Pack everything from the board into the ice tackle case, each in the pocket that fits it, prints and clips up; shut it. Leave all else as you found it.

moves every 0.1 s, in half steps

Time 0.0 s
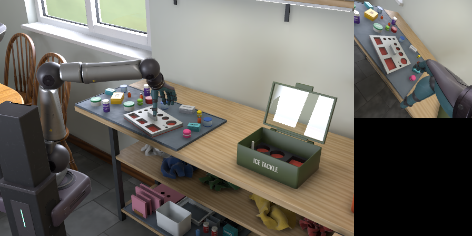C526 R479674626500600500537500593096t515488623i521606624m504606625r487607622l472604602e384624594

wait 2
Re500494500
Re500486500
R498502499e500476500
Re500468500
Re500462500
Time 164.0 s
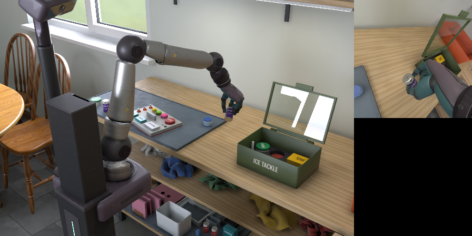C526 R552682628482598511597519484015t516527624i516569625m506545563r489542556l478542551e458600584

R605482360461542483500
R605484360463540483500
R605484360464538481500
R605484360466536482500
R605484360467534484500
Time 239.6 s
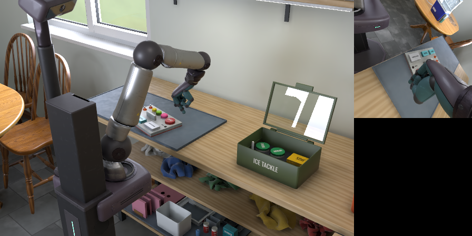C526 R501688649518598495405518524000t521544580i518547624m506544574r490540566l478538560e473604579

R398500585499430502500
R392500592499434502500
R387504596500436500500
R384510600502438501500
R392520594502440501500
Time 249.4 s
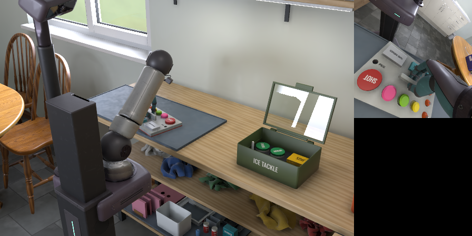C526 R464708683514599510420517442007t515535624i523558625m506558625r490540564l479539557e480622614

R501460496500506500500r500500497
R509444492498522499500r500500497l500500498
R520432483497542497500r500500497l500500498
R536434469497558497500
R552440457497568497500r500501497l500501498
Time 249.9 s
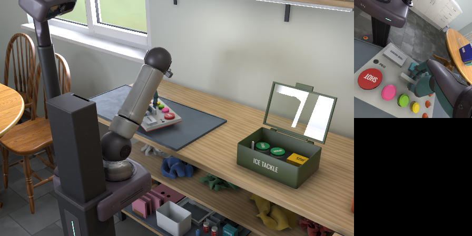C526 R467698681516599506411517458007t516536624i523558625m506558625r491540559l479539553e479617608

R566450446496570499500
R575458441494572498500
R583464435494570498500
R588468432494568498500t501517494r499501499l500501499
R586472431494568498500
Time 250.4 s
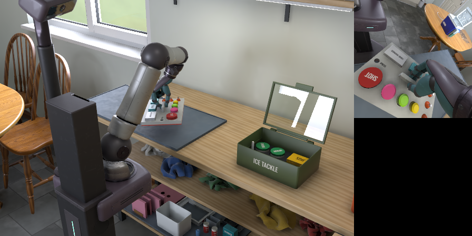C526 R482690669517598493402517506007t516536624i523558625m506557625r490541557l479540552e477609593

R580476438494568498500
R573480442495570496500
R567482447495570496500t500517493r500502499l500501500
R567482447495570496500
R567482449494570498500
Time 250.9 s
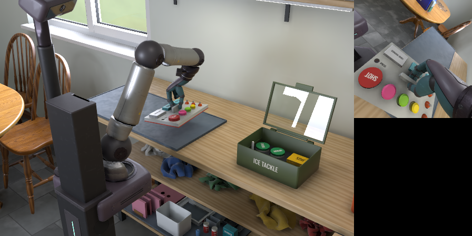C526 R496687657513598483414520547007t516536624i523558625m506557625r490542556l478542551e472604583

R567480449494570498500
R567482449494570498500
R567480447495570496500
R567482447495570496500
R569482447495572496500
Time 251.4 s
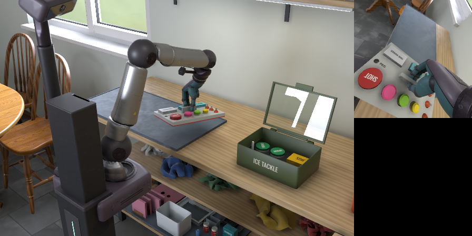C526 R511684645502597474452524585007t515536623i523558625m506558625r490543556l478542551e467601577

R569482447495572496500
R570480445495570496500
R572480444495570496500
R575480441494570498500
R578480439494570498500
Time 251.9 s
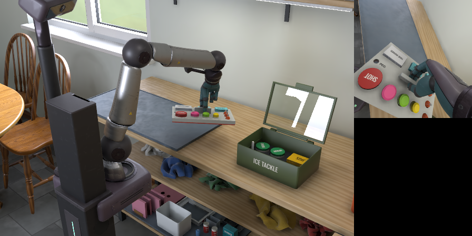C526 R525681634490596473500527596007t515536623i523558625m506558625r490543556l478542551e464600574

R581480436494570498500
R585478431495570496500
R590476426495570496500
R596474421495568496500
R579478435494552498500
